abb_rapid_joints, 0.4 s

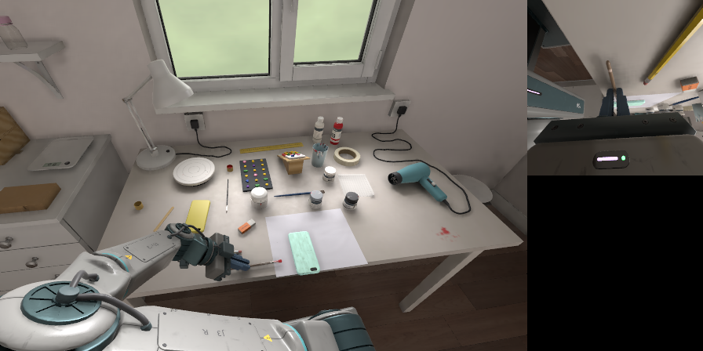R joints -90 52 -57 126 10 53 119, 337 124 771, -4 -70 -71, 100 -5 -1, 5. Torso joints 403. Base. Head -11 42. Camera 5 134 1420, 72 -14 -67, -20 -98 0
MoveAbsJ [-90.4,52.4,-56.8,125.7,9.8,52.6,119.1], vmax, fine, tool0;
g_MoveTo 5.0;
Set_torso [402.6];
Set_base [0.0,0.0,0.0];
Set_head [-11.3,42.4];

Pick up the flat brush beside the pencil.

MoveAbsJ [-83.7,42.0,-60.8,122.4,9.6,52.9,112.3], vmax, fine, tool0;
g_MoveTo 0.4;
Set_base [-0.1,0.0,0.0];
